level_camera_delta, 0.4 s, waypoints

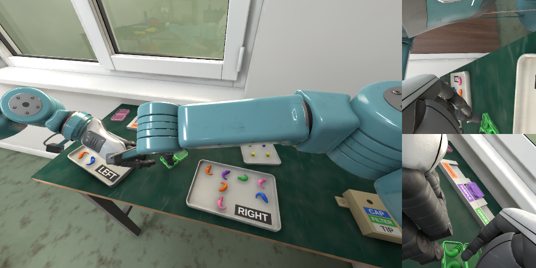R -87 331 260, 0 100 0, -13 0 99, 5, tips 15 32 125, 15 62 126, 7 43 70. L -156 301 248, 49 72 48, -70 0 71, 40, tips 15 -9 124, 15 -85 126, 7 -44 74. Base. Camera 356, 0 68 74, 100 0 0

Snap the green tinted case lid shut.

R501484501499499501501t500500500i499500500m500500504 L503500500500500500499t500500500i500500500m500500500
